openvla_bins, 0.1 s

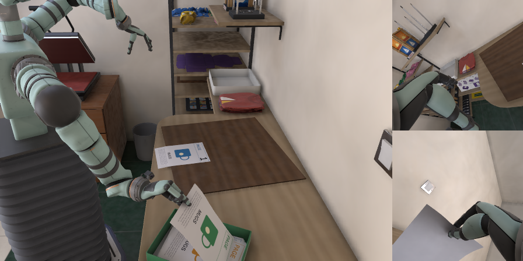R -25 188 791, 82 58 1, 39 -54 -74, 0, tips 12 32 106, 14 44 106, 6 37 58. L -242 -345 1333, 0 87 49, -84 27 -47, 81, tips 13 10 103, 18 -89 104, 3 -90 105. Base. Camera 722, 0 -87 -49

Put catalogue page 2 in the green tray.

119 139 140 130 124 133 0 128 128 128 128 128 128 128 128 128 128 128 128 128 128 128 255 128 128 128 128 128 128 128 128 128 128 128 128
